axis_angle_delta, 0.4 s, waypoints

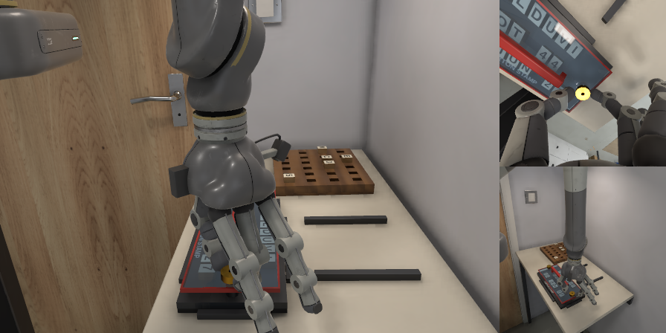R 375 -187 61, 0 0 -100, 45 -89 0, 26, tips 0 -26 175, 30 116 163, 0 24 177, -30 115 164. Camera 347 -590 354, 13 92 -36, 99 -16 -4

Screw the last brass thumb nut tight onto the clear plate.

position: 0.0 0.0 0.2; rotation: 0.00 0.00 1.00 42.3; gripper: 2.7; thumb: 0.0 -0.1 0.1; index: 0.0 0.0 0.0; middle: 0.0 -0.1 0.1; ring: 0.0 0.0 0.0
